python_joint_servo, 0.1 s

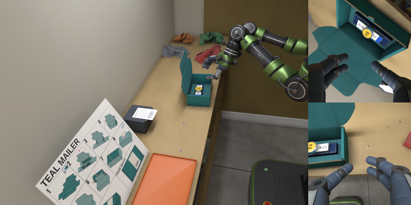R joints 14 -15 119 48 -81 61, 496 -219 966, 64 0 -77, 3 -100 3, 25, tips 0 -21 145, 12 21 147, -12 21 146. L joints -38 7 111 -32 -110 -25, 533 -15 1032, 69 -20 -69, -28 81 -52, 44, tips 0 31 145, 12 -30 146, -12 -30 146. Torso joints 725. Base. Camera 388 1133 1674, 30 -76 -58, -95 -30 -10
right.servo_j([0.244, -0.258, 2.070, 0.840, -1.422, 1.066])
right.gripper.move(0.025)
right.move_thumb(0.000, -0.021, 0.145)
right.move_index(0.012, 0.021, 0.147)
right.move_middle(-0.012, 0.021, 0.146)
left.servo_j([-0.663, 0.116, 1.934, -0.567, -1.928, -0.438])
left.gripper.move(0.044)
left.move_thumb(0.000, 0.031, 0.145)
left.move_index(0.012, -0.030, 0.146)
left.move_middle(-0.012, -0.030, 0.146)
torso.move(0.725)
base.move(0.000, 0.000, 0.000)

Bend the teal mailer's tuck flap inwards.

right.servo_j([0.244, -0.258, 2.069, 0.839, -1.421, 1.066])
right.gripper.move(0.026)
right.move_thumb(0.000, -0.022, 0.145)
left.servo_j([-0.648, 0.081, 2.027, -0.497, -1.917, -0.270])
left.move_middle(-0.012, -0.031, 0.146)
